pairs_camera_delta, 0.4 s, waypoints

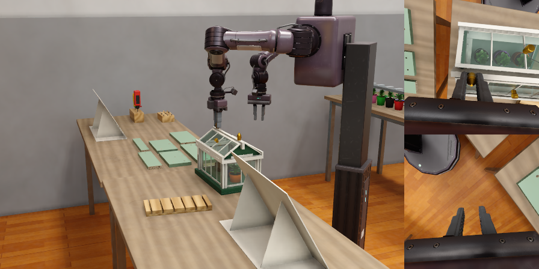R 287 -84 2346, 1 97 26, -95 -7 29, 26. L 71 -46 2121, 1 97 26, 38 24 -89, 16. Base. Camera 732, -1 -97 -26

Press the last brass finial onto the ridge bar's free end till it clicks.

R: position x=+0 y=+0 z=+0 | L: position x=+1 y=+10 z=+2 rotation rx=+0.0 ry=+0.0 rz=+0.0 grip=-16 | base forward=+0 left=+0 turn_left=+0.0
